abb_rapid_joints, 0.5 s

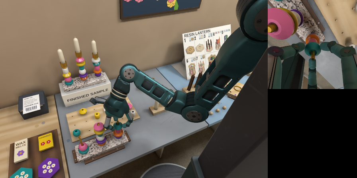R joints -68 4 112 36 -97 124, 148 335 130, 0 -1 -100, 71 -70 1, 39, tips 0 -28 152, 25 14 153, -24 14 153. Torso joints 778. Base. Camera -283 315 730, 73 -7 -68, -7 -100 3
MoveAbsJ [-67.7,4.3,112.5,36.4,-97.5,123.7], vmax, fine, tool0;
g_MoveTo 39.5;
Set_thumb [0.0,-27.5,152.1];
Set_index [24.6,14.2,152.6];
Set_middle [-24.5,14.1,152.6];
Set_torso [777.9];
Set_base [0.0,0.0,0.0];

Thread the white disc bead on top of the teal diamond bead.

MoveAbsJ [-60.0,10.2,105.6,35.8,-95.5,124.4], vmax, fine, tool0;
g_MoveTo 55.3;
Set_thumb [0.0,-35.6,152.2];
Set_index [31.3,18.0,152.6];
Set_middle [-31.2,18.0,152.6];
